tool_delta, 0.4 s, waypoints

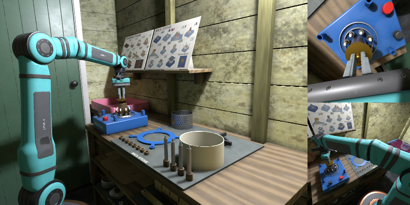R -217 194 1286, 0 100 0, -97 0 -26, 13. Camera 391, -1 18 98, 100 4 0

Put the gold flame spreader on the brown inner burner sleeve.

R501501506501498501496
